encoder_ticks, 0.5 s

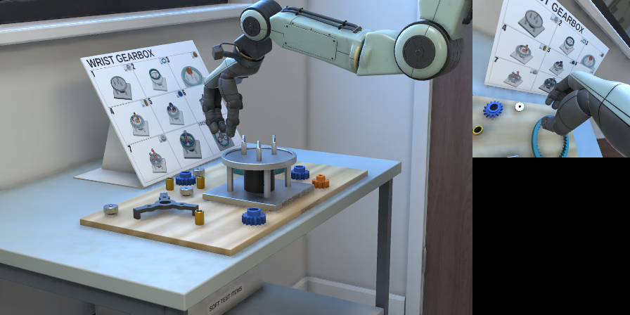R joints -6 10 93 -15 -70 26, 646 25 112, -1 1 -100, 94 -33 -1, 29, tips 20 31 149, 30 78 150, 8 80 150, -13 49 80. Torso joints 780. Camera -422 1288 451, 62 -75 -24, -78 -63 -2
1982,2161,3112,1874,1249,2343,29,20,31,149,30,78,150,8,80,150,-13,49,80,780

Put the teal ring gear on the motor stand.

2086,2173,3009,1897,1357,2302,27,20,33,149,30,79,150,8,79,150,-13,48,80,780
